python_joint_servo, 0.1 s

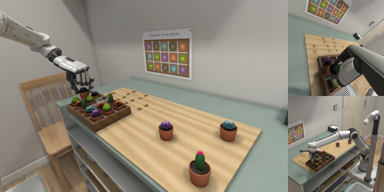R joints -57 26 80 -68 102 77, 495 421 108, 0 0 -100, 71 -71 1, 29, tips 21 32 176, 22 99 178, 9 63 92, -14 59 82, -31 59 74. Torso joints 349. Base. Camera 201 -396 375, 61 70 -39, 72 -68 -10
arm.servo_j([-0.995, 0.451, 1.390, -1.192, 1.783, 1.347])
arm.gripper.move(0.029)
arm.move_thumb(0.021, 0.032, 0.176)
arm.move_index(0.022, 0.099, 0.178)
arm.move_middle(0.009, 0.063, 0.092)
arm.move_ring(-0.014, 0.059, 0.082)
arm.move_little(-0.031, 0.059, 0.074)
torso.move(0.349)
base.move(0.000, 0.000, 0.000)

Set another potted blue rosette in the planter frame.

arm.servo_j([-0.993, 0.451, 1.400, -1.187, 1.771, 1.356])
arm.gripper.move(0.013)
arm.move_thumb(0.022, 0.038, 0.175)
arm.move_index(0.023, 0.094, 0.177)
arm.move_ring(-0.015, 0.059, 0.082)
arm.move_little(-0.030, 0.058, 0.074)
